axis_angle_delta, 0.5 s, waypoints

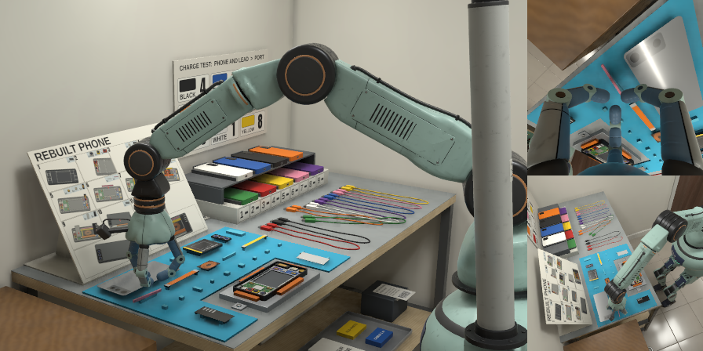R 574 215 38, 0 0 -100, 40 -92 0, 18, tips 0 -17 133, 15 9 133, -15 9 132. Base. Camera -320 1192 614, 53 -81 -26, -84 -55 1

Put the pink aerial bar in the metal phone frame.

position: 0.1 0.0 -3.0; gripper: 1.8; thumb: 0.0 0.1 0.0; index: 0.0 0.0 0.0; middle: 0.0 0.0 0.0
